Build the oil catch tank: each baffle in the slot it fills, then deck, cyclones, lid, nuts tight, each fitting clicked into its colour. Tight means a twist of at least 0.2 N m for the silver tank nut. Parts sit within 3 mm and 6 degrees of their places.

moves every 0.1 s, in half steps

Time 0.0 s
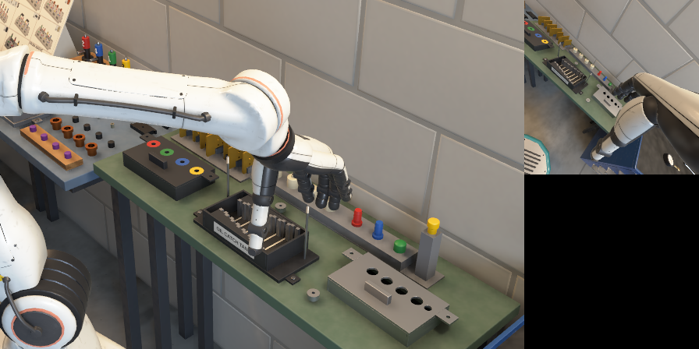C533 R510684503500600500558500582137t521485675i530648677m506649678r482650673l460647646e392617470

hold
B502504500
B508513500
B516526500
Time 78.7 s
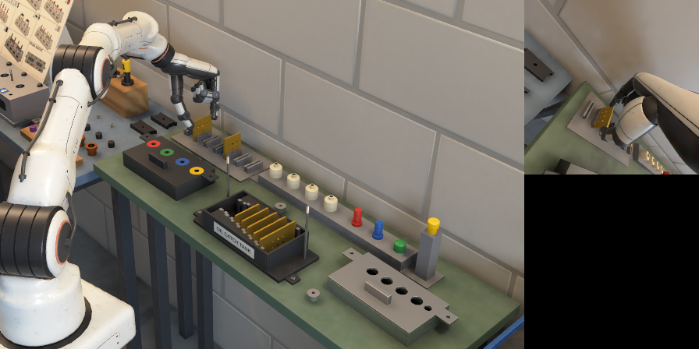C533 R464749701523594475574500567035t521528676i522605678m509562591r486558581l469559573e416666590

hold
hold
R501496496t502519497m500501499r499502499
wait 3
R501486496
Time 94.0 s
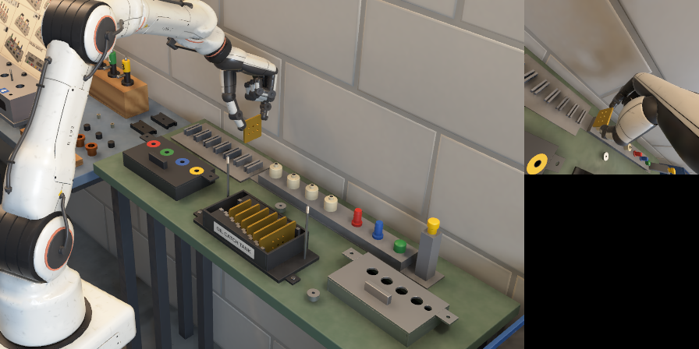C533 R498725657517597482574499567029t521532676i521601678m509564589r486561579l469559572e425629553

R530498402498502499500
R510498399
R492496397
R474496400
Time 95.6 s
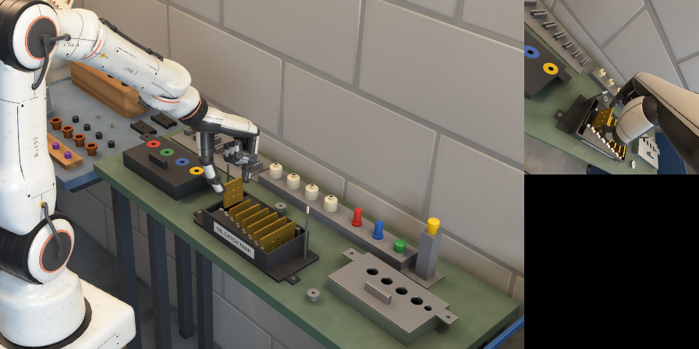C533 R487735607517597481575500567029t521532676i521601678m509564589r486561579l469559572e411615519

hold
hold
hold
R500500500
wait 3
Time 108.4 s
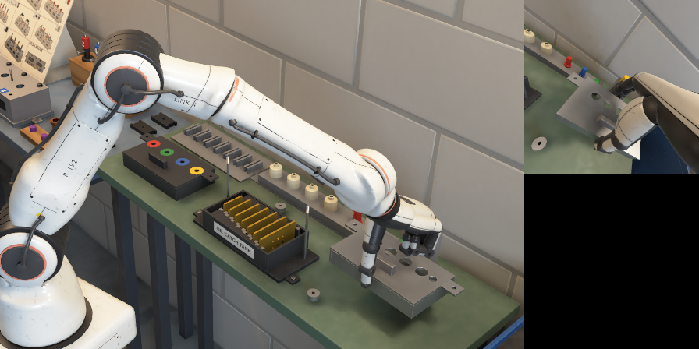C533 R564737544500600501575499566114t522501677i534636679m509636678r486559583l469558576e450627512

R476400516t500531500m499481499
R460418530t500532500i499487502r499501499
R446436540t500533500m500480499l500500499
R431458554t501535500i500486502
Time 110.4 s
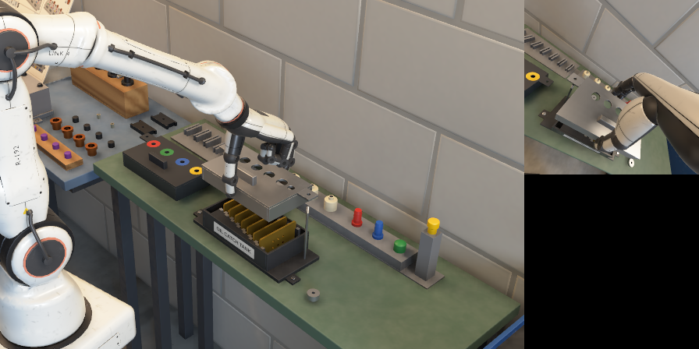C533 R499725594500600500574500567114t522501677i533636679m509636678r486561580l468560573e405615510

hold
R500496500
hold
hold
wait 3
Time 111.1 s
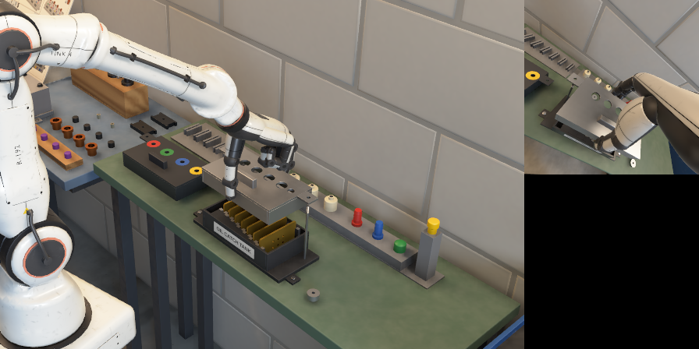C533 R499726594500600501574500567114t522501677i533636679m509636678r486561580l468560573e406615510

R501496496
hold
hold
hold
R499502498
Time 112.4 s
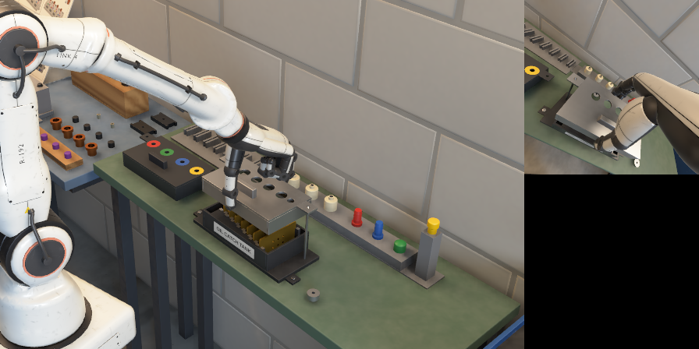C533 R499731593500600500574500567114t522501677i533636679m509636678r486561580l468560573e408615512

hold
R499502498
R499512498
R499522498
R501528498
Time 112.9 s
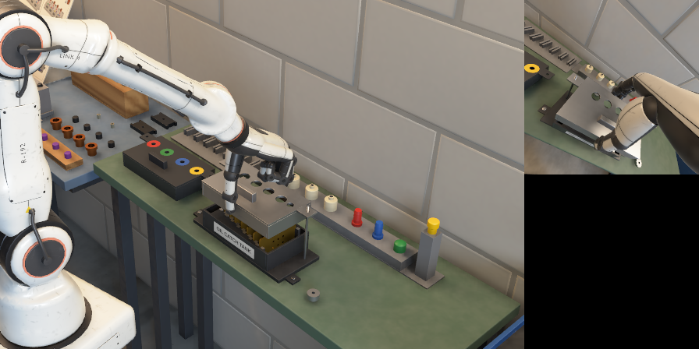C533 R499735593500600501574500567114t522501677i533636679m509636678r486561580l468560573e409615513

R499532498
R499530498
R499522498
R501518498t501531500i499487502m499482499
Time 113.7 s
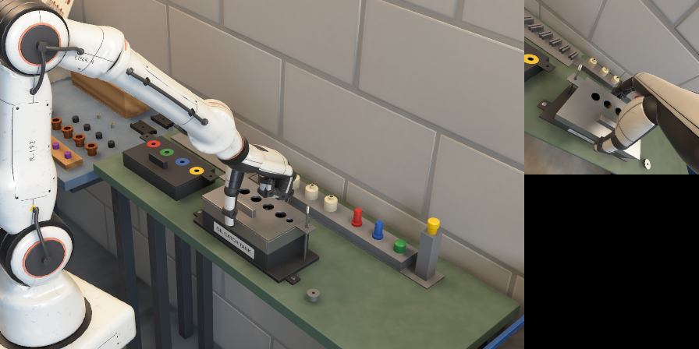C533 R499743593500600501574500567118t522499677i533638679m509638678r486561580l468560573e414615517

Rt500499500i500502500m500502500
Rt500493500i500503500m500506500r500499502l500499502
Rt500491499i500506499m500506500r500500505l500500504
Rt500493499i500506499r500497508l501499505
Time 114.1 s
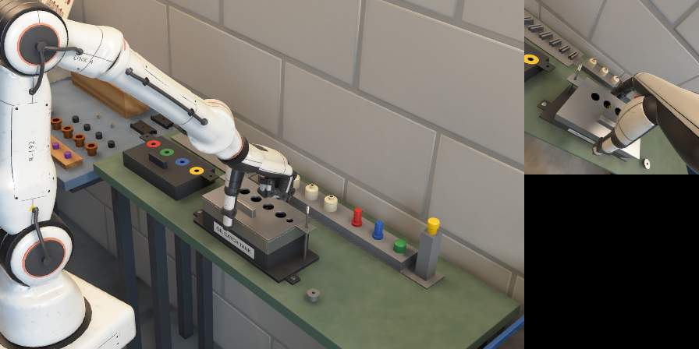C533 R499743593500600501574499567128t522493677i534642679m509642678r486560581l468559574e414615516

Ri500503500r500499504l502497508
Rt500498500i500499500r500496506l502497505
Rr500498505l501498504
Rl500500502
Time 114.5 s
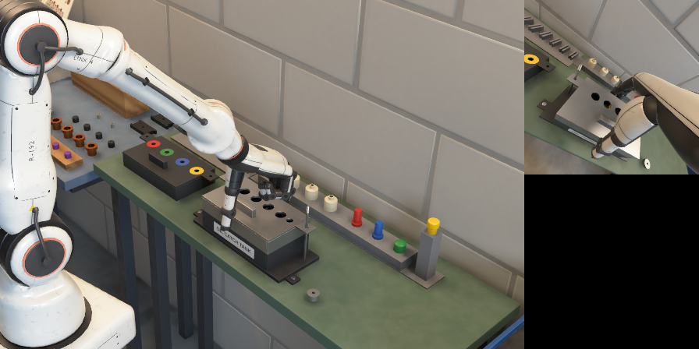C533 R499743593500600501574500567136t521488676i534645678m509645678r486556591l470556582e414615516

Rr500500503l500500502
Rr500501502
Rl501500501
hold
R498498499
R498488499
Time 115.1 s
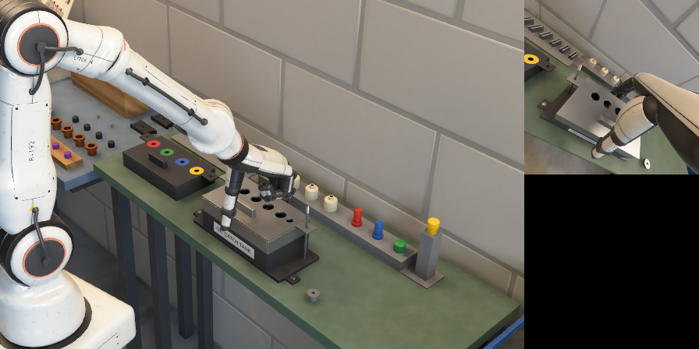C533 R499743593500600501574500567136t522488676i534645678m509645678r486557594l470556584e414615516

R500472500
R502448501
R502432507t500503500i500497500m500497500
R504432520t500509500i500491500m500492500
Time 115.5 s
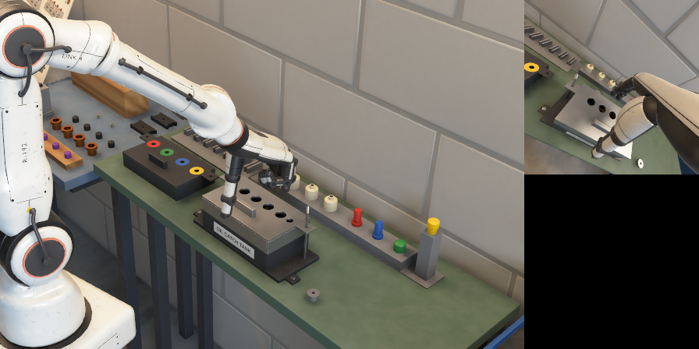C533 R499736593500600501574499567135t522488676i534645678m509645678r486557594l470556584e409615513

R507444538t500512500i500488500m500488500
R515462561t500511500i500489500m500488500
R519480581t500512500i500489500m500488500
R521494596t500512500i500488500m500488500
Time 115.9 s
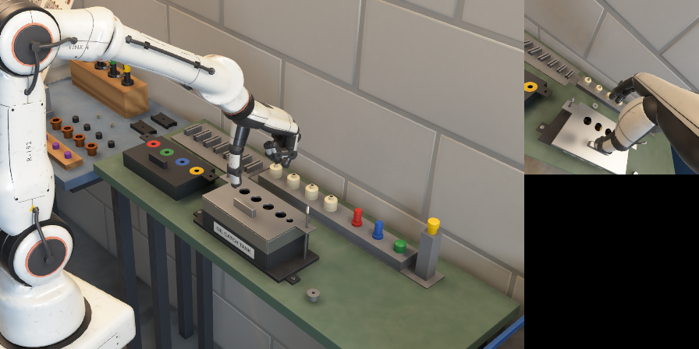C533 R501725603500600500574500567107t522502677i533630678m509631678r486557594l470556584e413615517

R523496603t500512500i500489500m500488500
R524498606t500511500i500488500m500488500
R522500605t500510500i500488500m500488500
R522510601t500510500i500488500m500488500
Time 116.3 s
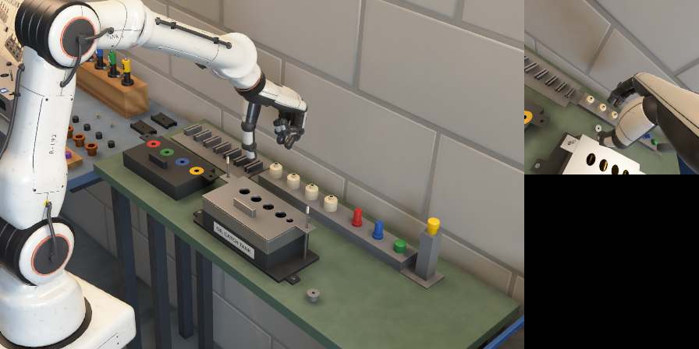C533 R507725629499600499574501567073t522519677i533612678m509613678r486557594l470556584e424619531

R521522590t500509500i500488500m500488500
R516538570t500509500i500490500m500490500
R510550549t500509500m500495500
R508560530t500502499m500498499
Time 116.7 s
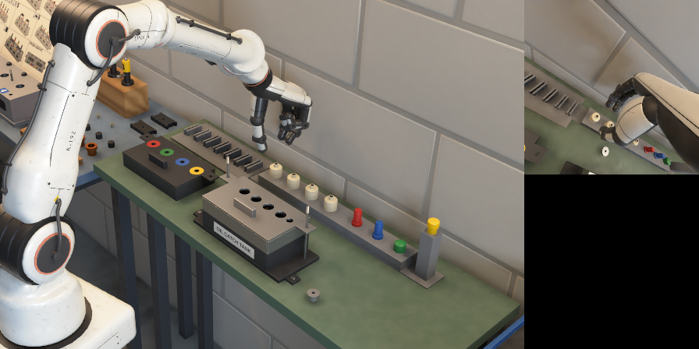C533 R510733645499600499574501567048t522530677i533599678m509600678r486557594l470556584e432626545

R504562516t501514497i499491498m500491497r500500497l500500498
R500550506t500503500i500499500m500499500r500499500l500499500
R498532499t500507499i500496499m500497500r500500499l500500499
R499514498t499496502i501504501m500504502r500500502l501500501
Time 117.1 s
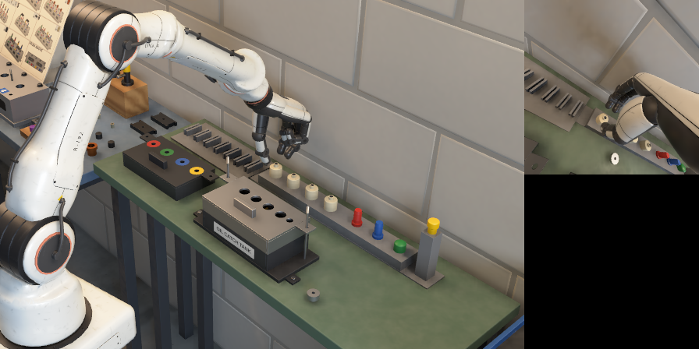C533 R511744648500600500574500567037t522537676i533595678m509596677r486557593l469555584e435630549

R501506496t499497501m500502501
hold
hold
hold
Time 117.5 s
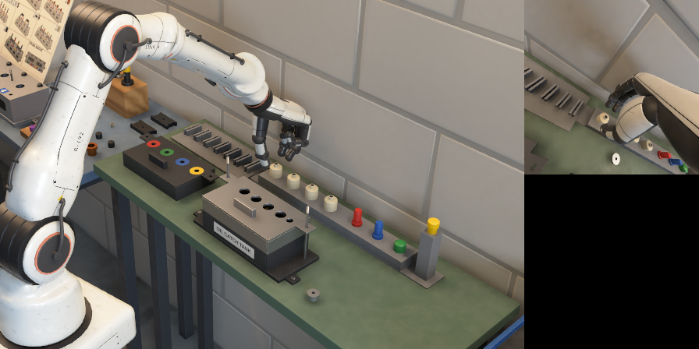C533 R511745648500600500574500567042t521535677i534598678m509598678r486557594l470556584e436630549

R499506498
R499516498
R499526498
R499526498
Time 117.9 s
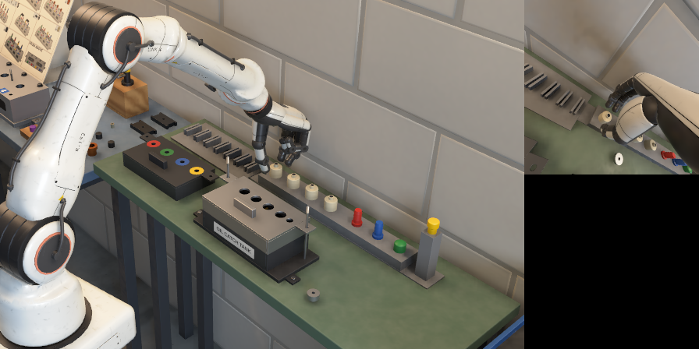C533 R511749648500600500574500567042t521535677i534598678m509598678r486557594l470556584e437631551

R501524498
R501518498
R499510498502502501500
hold
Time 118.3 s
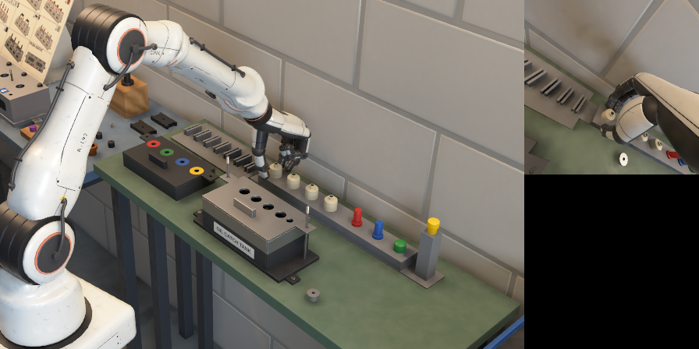C533 R511753648500600501575500567042t521535677i534598678m509598678r486557594l470556584e438632552

R500496500500500500500
Rt500504500i500497500m500497500
Rt500509500i500491500m500491500
R499498498t500513500i500487500m500488500
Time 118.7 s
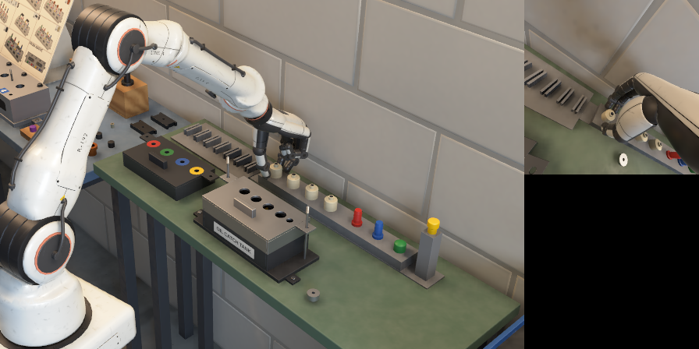C533 R511752648500600501574500567030t521541677i534591678m509592678r486557594l470556584e438632552

Rt500501500i500499500m500499500
Rt500505499i499498499m500498499r500500498l500500499
Rt501510497i499496498m500496498r500500496l500500496
Rt501516496i499491498m500491497r500500496l501500496
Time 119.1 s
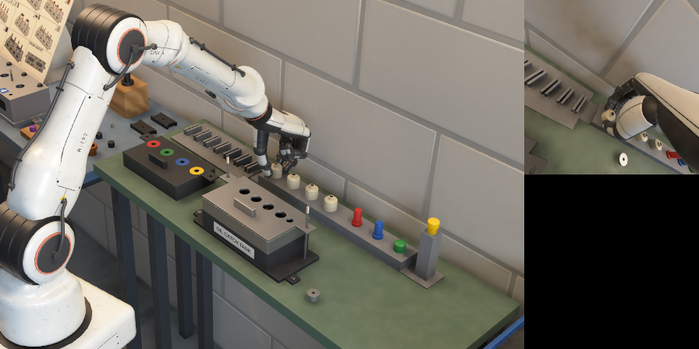C533 R511752648500600501574500567022t522545676i534589678m509589678r486557591l470556582e438632552

Rr500500496l501501496
Rr500500496l501501496
Rr500501496
Rr500501496l500501497
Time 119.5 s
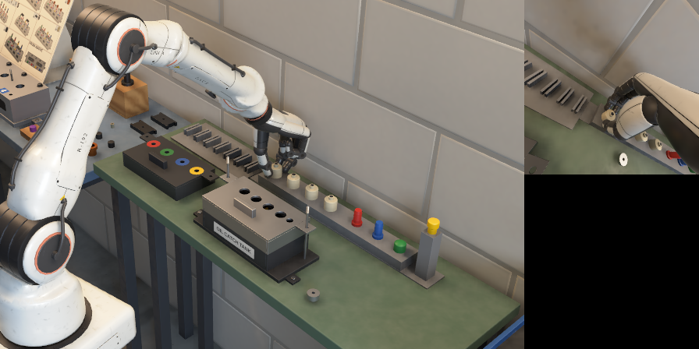C533 R511752648500600501574500567021t521546676i534588678m509588677r486557586l470557577e438632552

Rr500501496l500501497
hold
Rr499501497l500501497
R499488498
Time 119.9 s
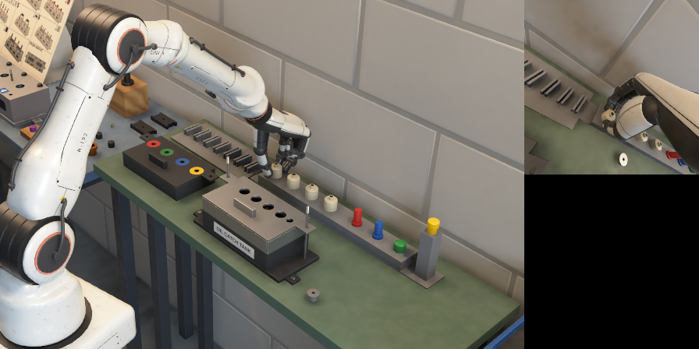C533 R511752648500600501574500567021t521546676i534588678m509588677r486558582l469558574e438632552

R499476498r499502498l500501498
R498460493
R495448488
R489446474r500502498
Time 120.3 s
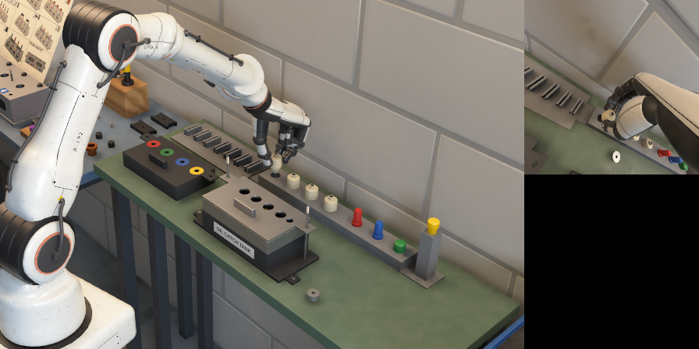C533 R510743646500600501574499567021t521546676i534588678m509588677r486560580l469559573e435629549

R482452457
R472458435
R464460420
R460462413
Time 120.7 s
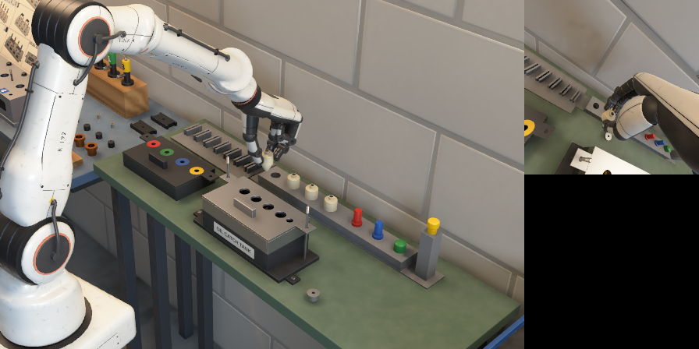C533 R504734632501600502574498567021t521546676i534588678m509588677r486561579l469559572e427622536

R460464411
R462464413
R463466416
R467472429
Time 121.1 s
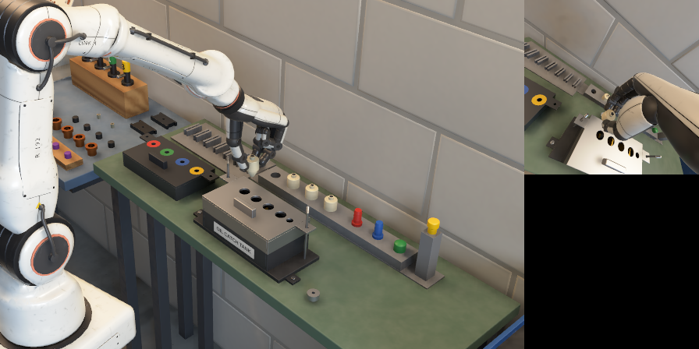C533 R497727616501600502574498567021t521546676i534588678m509588677r486561579l469559572e414616520

R475482444
R486502464
R492518479
R497526491
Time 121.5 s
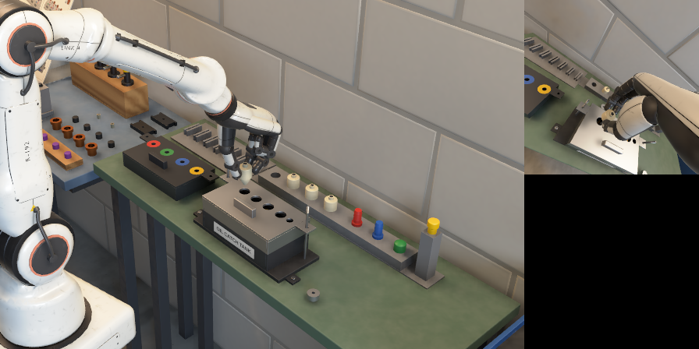C533 R493728607500600501574499567021t521546676i534588678m509588677r486561579l469559572e409615514

R499524498
R500514500
R501504498
hold
hold
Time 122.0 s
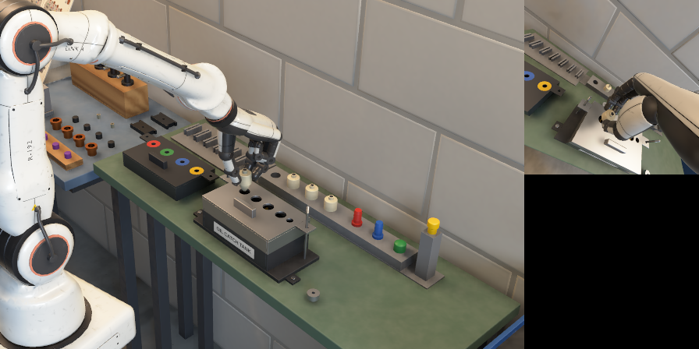C533 R493731607500600501574500567021t521546676i534588678m509588677r486561579l469559572e411615515

hold
R500510500
R499520502t502514496m499494498
R498526499
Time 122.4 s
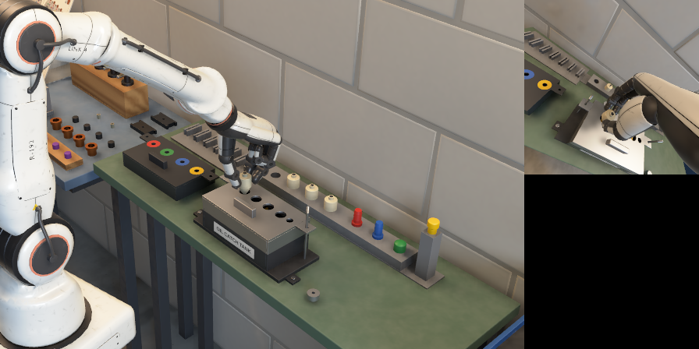C533 R493734607499600501574500567021t521546676i534588678m509588678r486561579l469559572e412615516

R498522499t502510497i499495498m500495498
R499512498t500503499i500498499m500498499
R501504498t500499500i500501500m501500500
Rt500499500m500502500
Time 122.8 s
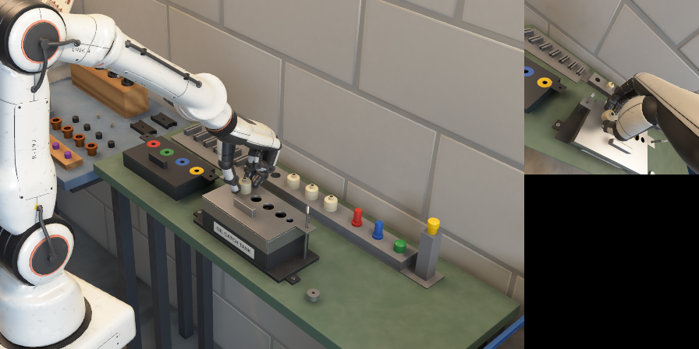C533 R493736607500600501574500567024t521544676i534589678m509589678r486561579l469559572e413615518

Rt500499500i500502500m500502500
Rt500498500i500503500m500503500
Rt500494500i500506500m500505500r500499502l500499502
Rt500492500i500508500m500507500
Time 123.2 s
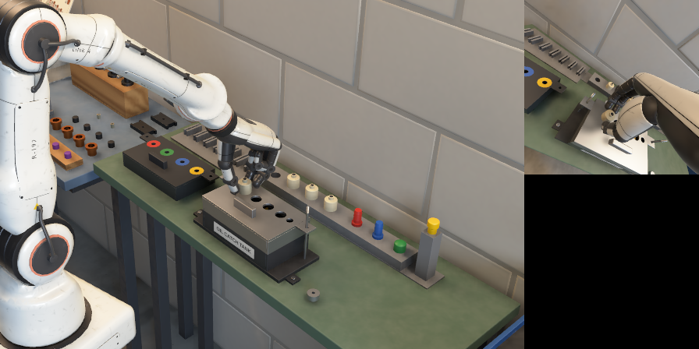C533 R493736607500600501574500567033t521540676i534594678m509594678r486560580l469558573e413615518

Rr500497508l501497507
Rr500498506l501498505
Rl501497505
Rr500500503l501498504
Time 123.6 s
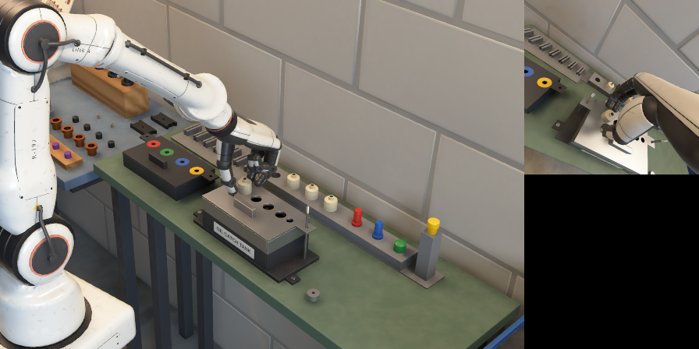C533 R493736607500600501574500567042t521535676i534598678m509598678r486558587l469555580e413615518

hold
Rr500500503l501500502
Rr500500503l501501502
Rr500500503
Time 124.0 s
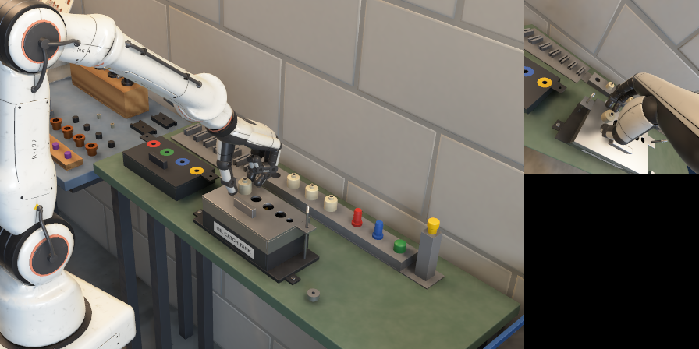C533 R493736607500600501574500567042t521535676i534598678m509598678r486558591l470555583e413615518

Rr500500503l500501502
Rr500499502
R498490499
R498478499
R500460500
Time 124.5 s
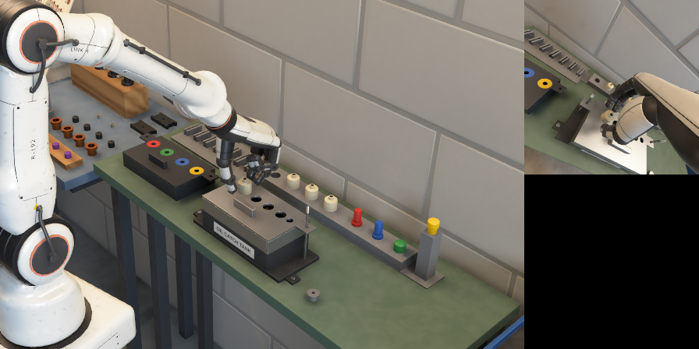C533 R493735607500600501574500567042t521535676i534598678m509598678r486557594l470555584e412615517

R504450501
R512458510
R519474518
R534494533
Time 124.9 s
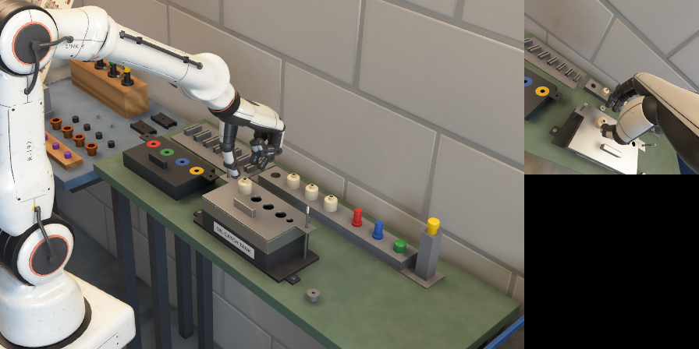C533 R495726609500600501574500567042t521535676i534598678m509598678r486557594l470555585e411615516

R547506546
R557514559
R566516566
R569518569
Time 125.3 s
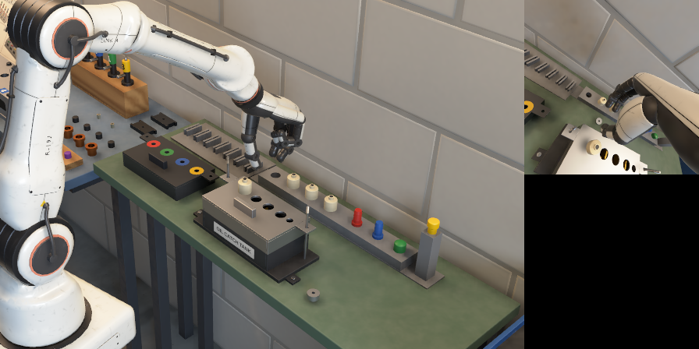C533 R507728622499600500574501567042t521535676i534598678m509598678r486557594l470555585e423618528

R566520566
R554526556
R542536542
R527546527
